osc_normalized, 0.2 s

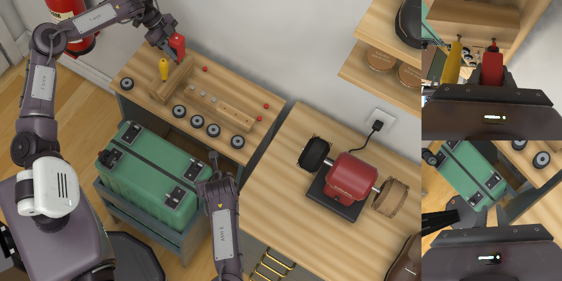R 476 -7 975, 2 43 -90, 98 -18 -7, 20. L 614 444 1012, 32 -58 -75, 88 48 1, 42. Base. Camera 188 -439 2448, 23 34 -91, 87 -49 3

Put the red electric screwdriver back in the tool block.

[0.000, 0.000, 0.000, 0.000, 0.000, 0.000, 0.64, 0.000, 0.000, 0.000, 0.000, 0.000, 0.000, -0.13, 0.000, 0.000, 0.000]
